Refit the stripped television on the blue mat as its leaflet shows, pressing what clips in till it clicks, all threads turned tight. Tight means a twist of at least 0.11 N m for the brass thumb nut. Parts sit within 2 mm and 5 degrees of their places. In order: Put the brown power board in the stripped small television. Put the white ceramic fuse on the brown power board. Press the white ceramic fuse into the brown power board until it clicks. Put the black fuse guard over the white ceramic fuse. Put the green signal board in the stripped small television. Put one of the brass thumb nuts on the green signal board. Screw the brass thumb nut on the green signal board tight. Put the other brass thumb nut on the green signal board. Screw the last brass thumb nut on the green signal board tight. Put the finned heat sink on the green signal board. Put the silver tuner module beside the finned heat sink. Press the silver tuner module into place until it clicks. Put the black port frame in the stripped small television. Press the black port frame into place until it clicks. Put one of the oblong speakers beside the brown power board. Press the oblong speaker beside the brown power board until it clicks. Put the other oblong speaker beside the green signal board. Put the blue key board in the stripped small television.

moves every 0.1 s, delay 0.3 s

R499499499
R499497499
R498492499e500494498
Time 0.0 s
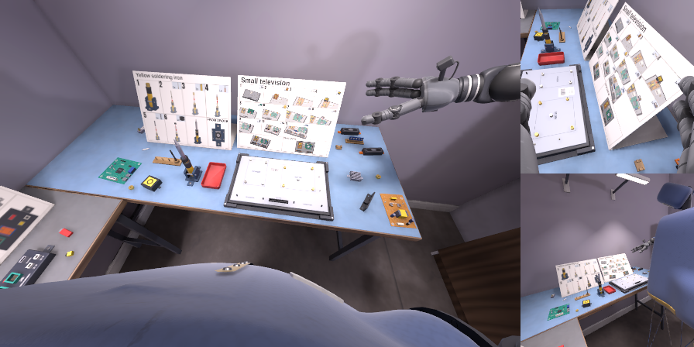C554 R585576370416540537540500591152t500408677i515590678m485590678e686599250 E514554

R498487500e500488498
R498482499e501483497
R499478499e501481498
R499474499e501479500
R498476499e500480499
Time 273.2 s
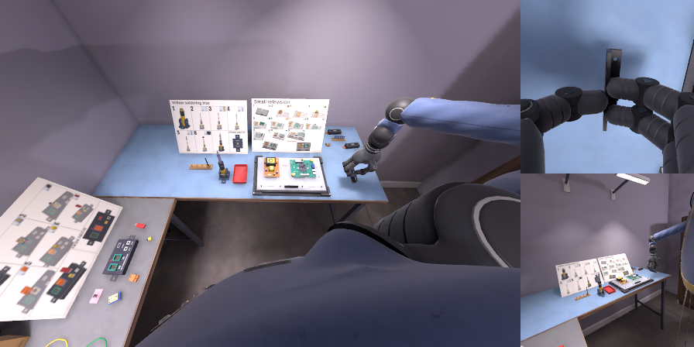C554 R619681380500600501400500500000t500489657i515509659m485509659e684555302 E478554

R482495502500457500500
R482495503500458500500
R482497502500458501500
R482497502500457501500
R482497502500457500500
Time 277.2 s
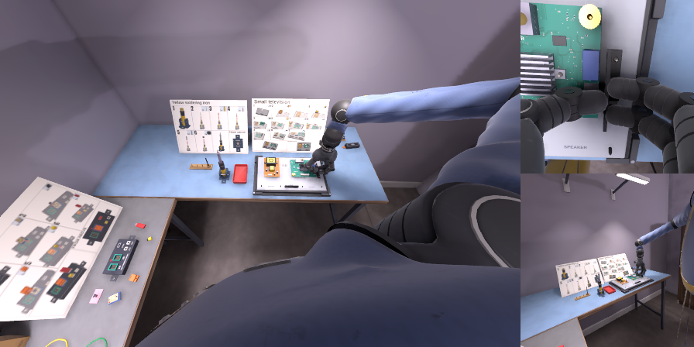C554 R577688389501600503600499497000t500489657i515509659m485509659e663555343 E478554

hold
Rt500508496i500493497m500493497
R500499498t500500499i500499500m500499500
Rt500498500i500501500m500501500
Rt500498500i500503500m500503500
Rt500497500i500504500m500504500
R499499498500500501500t500493501i500508500m500508500
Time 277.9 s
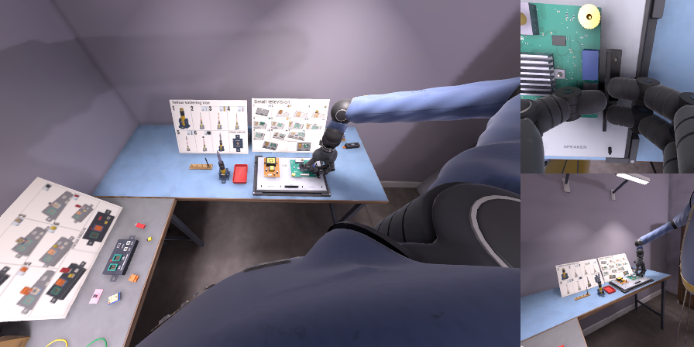C554 R577688388501600503600499497000t500487658i515509660m485510660e663555342 E478554

R498497496499500505500t500492501
R498495494498500510500t500492501
R499494493498500512500t500498501
R498495494499500512500t500501501m500501501
R497497496500500508500
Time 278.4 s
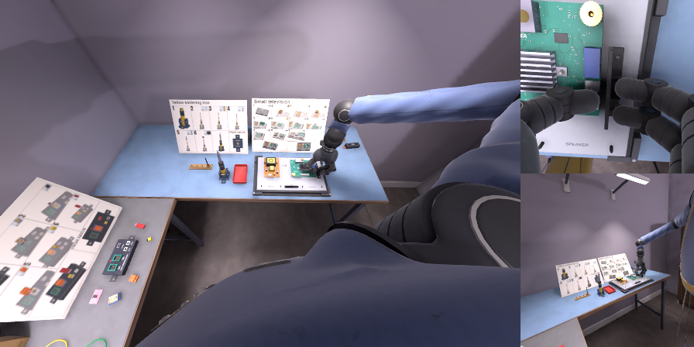C554 R577688387496600501600504497016t500480658i515517660m485517659e664555340 E478554

R496498498
Rt500501500
hold
hold
hold
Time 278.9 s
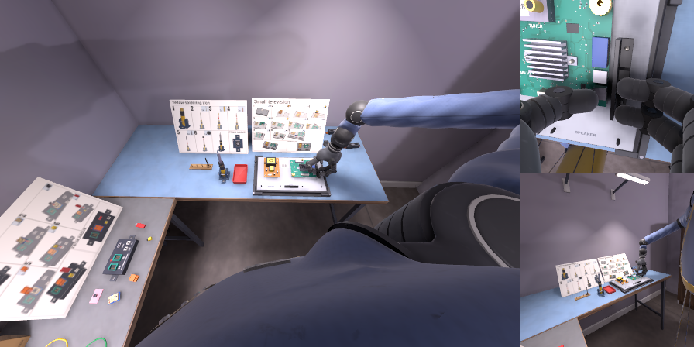C554 R575686386483599500598517497017t500479659i515518660m485519660e671556331 E478554

R500500499
R499502499
R499504499
R499504499
R499504499i500501502
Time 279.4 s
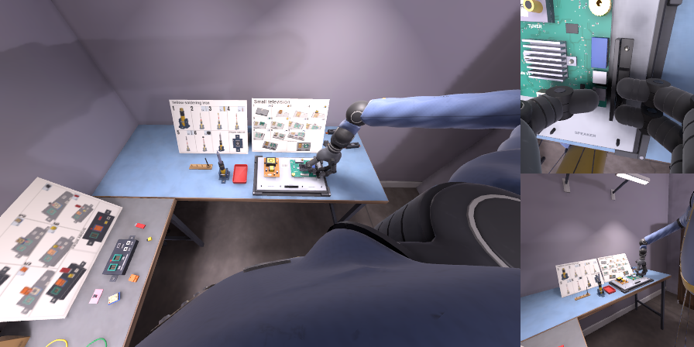C554 R575687386483598500598517497016t500480659i515518660m485519660e671556330 E478554

R499506499
R499507498
Ri500502505
Ri500503506
hold
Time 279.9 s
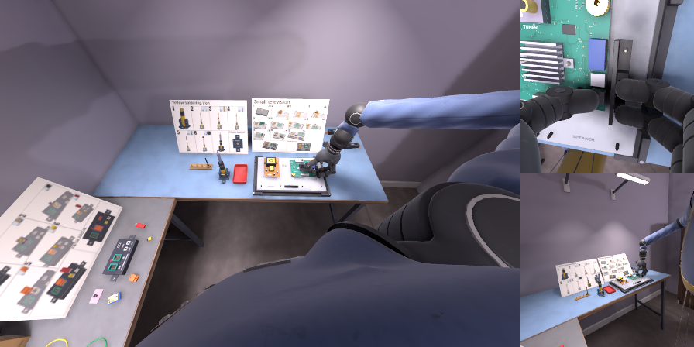C554 R575689387483599501599517497016t500480658i515517657m485519660e670556332 E478554

Ri500504506
R499505499i500505507
R499500498499500500500
R499494498t500500501i500506507
R500486498i500507506
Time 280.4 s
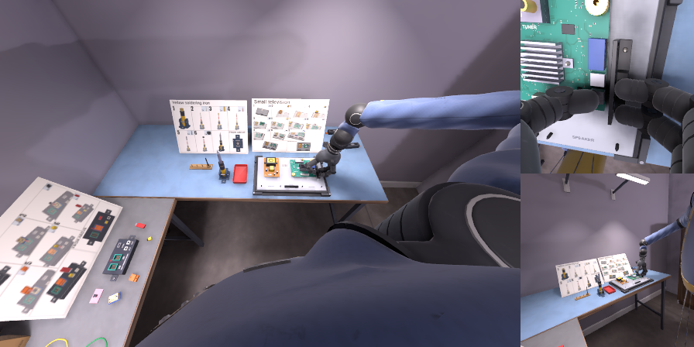C554 R576689387483599501599517497015t500480658i515516657m485519660e671556332 E478554

R500477498
R500468498500500500500i500499498
R499467499i500497496
R499481498i500497496
Ri500498498
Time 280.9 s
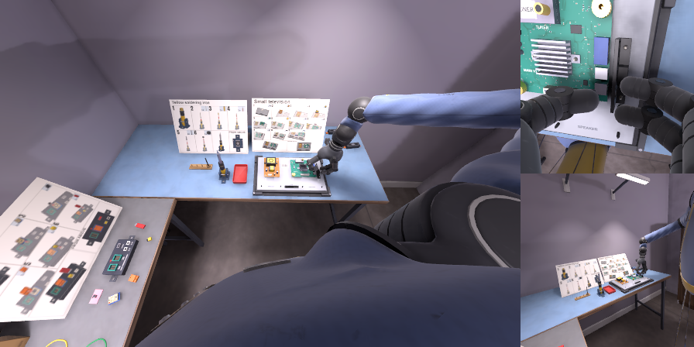C554 R576681385483599501599517496018t500480659i515522665m485519660e672555329 E478554

hold
hold
R499498499t500499501i500501501m500501501
Rt500488510i500510509m500510509
Rt500466519i500536519m500535519
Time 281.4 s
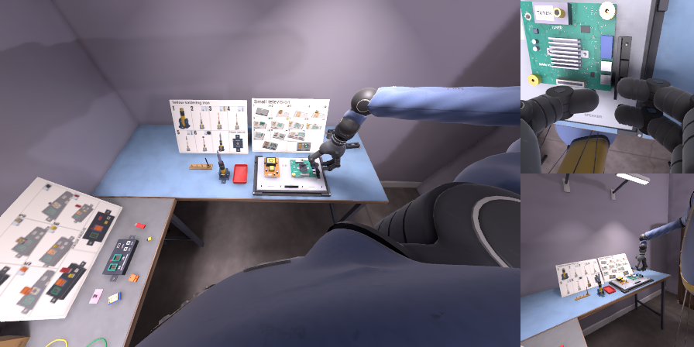C554 R576675386483599501599517496017t500480659i515519660m485519660e673554327 E478554

Rt500444518i500557518m500557518
Rt500447508i500553508m500553508
Rt500463498
Rt500481496i500518496m500518496
hold
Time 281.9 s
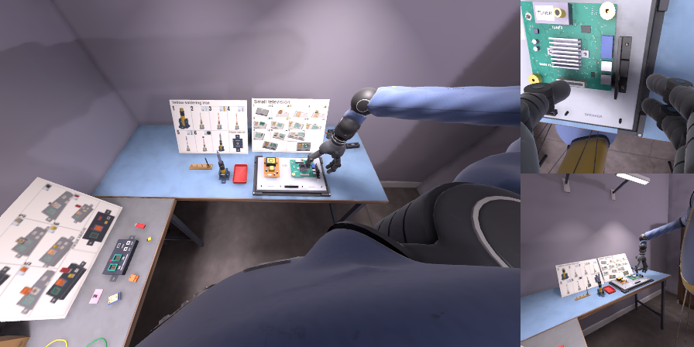C554 R575675386483599501599517496106t500435681i515564682m485564682e673554327 E478554

hold
R511495504502506498500t500506500i500495500m500494500
R523492510506512496500t500512500i500488500m500488500
R532493512514517493500t500511500i500488500m500489500
R536496512522521490500t500509499i500490499m500490499
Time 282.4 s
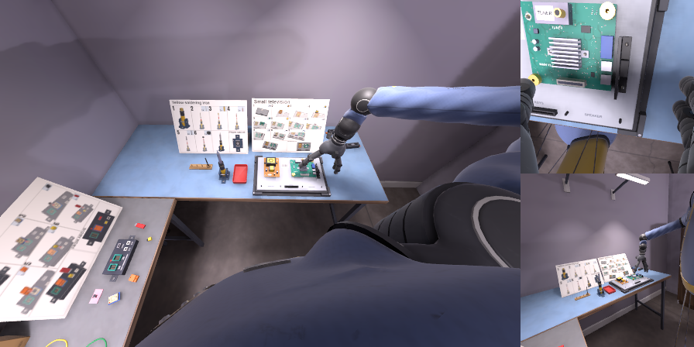C554 R576674386484599501599516495152t500408677i515590678m485590678e673554327 E478554

R537497511526523489500t500507500i500489500m500489500
R536498511528524490500t500506500i500489500m500489500
R537499513528526494500t500507500i500488500m500488500
R538500514527528499500t500507500i500489500m500489500e509503478
R540500516522530506500t500508500i500495500m500495500e508502477
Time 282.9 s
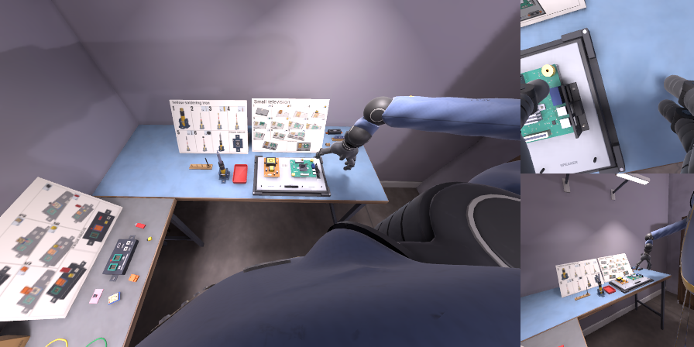C554 R596672394505593537592509463124t500424677i515570678m485570678e680555314 E478554

R540499519516531513500t500508500i500496500m500496500e508502477
R536498522514531517500t500509500e506500483
R533499527515534521500t500502500i500494500m500494500e504502489
R528499528515532523500i500499500m500499500
R521498531515530524500t500501500i500498500m500498500
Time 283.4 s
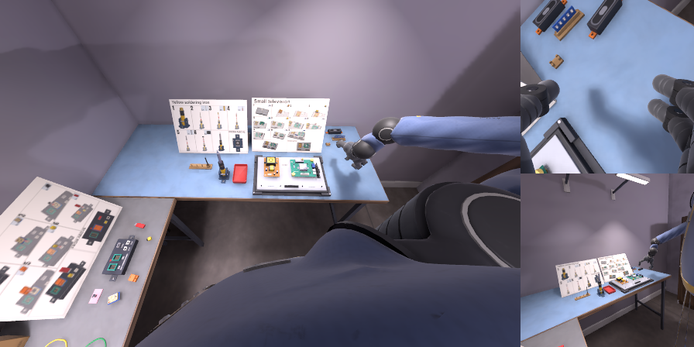C554 R618672405526576559558536427101t500436677i515559678m485559678e684555304 E478554

R516499532515529524500t500513500i500492500m500492500
R510498535515528524500t500503499i500502500m500501500
R505498537515527524500i500503500m500503500
R501498540515527525500i500505500
R498498542511526526500
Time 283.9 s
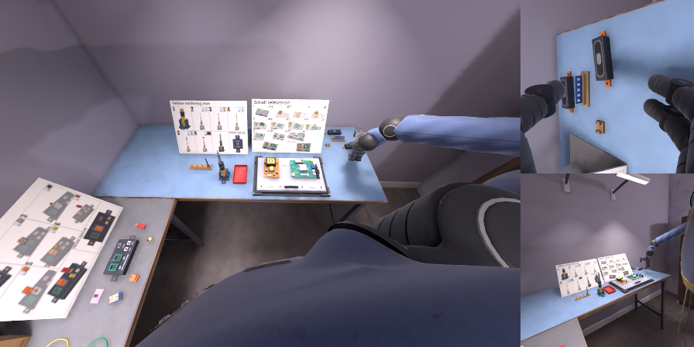C554 R631673422530572563486568428086t500444677i515552678m485553678e684557303 E478554

R495498544505524527500
R493497545496523527500
R492497544487522527500
R492498541481520523500
R492498537479518519500
